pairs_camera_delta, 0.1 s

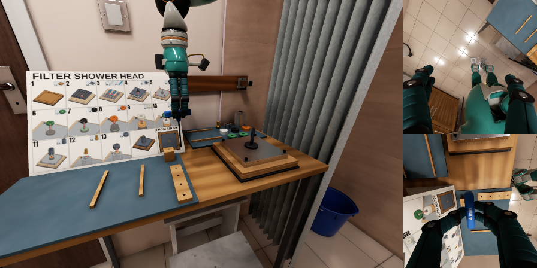R -64 -61 386, -2 93 37, 32 36 -88, 10, tips 0 -13 145, 12 14 146, -12 14 146. L -298 -93 -136, 0 93 37, 62 -29 73, 126, tips 0 75 145, 12 -74 147, -12 -74 147. Base. Head -52 22. Camera 252, 0 -93 -37

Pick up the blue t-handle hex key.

R: position x=+49 y=+3 z=-13 rotation rx=+0.0 ry=+0.6 rz=+0.3 grip=-10 thumb thumb_x=+0 thumb_y=+19 thumb_z=-9 index index_x=+0 index_y=-16 index_z=-7 middle middle_x=+0 middle_y=-16 middle_z=-7 | L: position x=+0 y=+0 z=+0 | base forward=+0 left=+0 turn_left=+0.0
